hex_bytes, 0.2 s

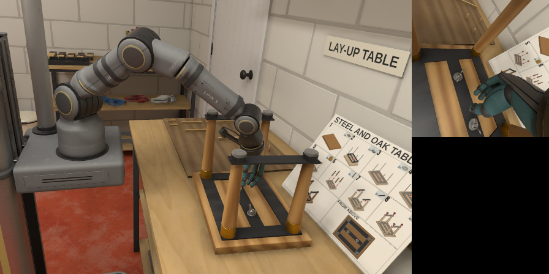R 164 478 783, -21 96 -18, 76 28 59, 17, tips 13 25 105, 20 54 105, 5 54 105. Base. Camera 571, 4 40 92, 100 -9 0

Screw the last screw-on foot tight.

84D82C7FA7FA7A6658C8C800800800800800800800800800800800800
